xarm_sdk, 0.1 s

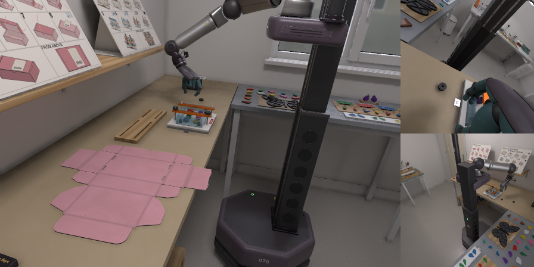R 484 -89 882, 0 1 -100, -97 25 0, 48, tips 15 15 124, 24 78 125, 6 78 125, -10 40 66, -21 39 60. Base. Camera 188 1274 1294, 15 -90 -42, -98 -20 7
arm.set_servo_cartesian([484.0, -88.5, 882.5, 179.9, 0.3, -104.6])
arm.set_gripper_position(422)
arm.move_thumb(15.1, 15.3, 123.9)
arm.move_index(23.7, 77.6, 125.3)
arm.move_middle(5.9, 78.4, 125.3)
arm.move_ring(-9.8, 40.1, 66.0)
arm.move_little(-21.5, 39.2, 59.7)
base.move(0.0, 0.0, 0.0)

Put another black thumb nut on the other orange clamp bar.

arm.set_servo_cartesian([480.1, -118.9, 878.8, 180.1, 0.1, -91.6])
arm.set_gripper_position(421)
arm.move_thumb(15.1, 15.4, 123.9)
arm.move_index(23.7, 77.5, 125.3)
arm.move_middle(5.7, 78.8, 124.8)
arm.move_little(-20.8, 39.3, 59.3)
base.move(0.1, -0.2, 0.0)
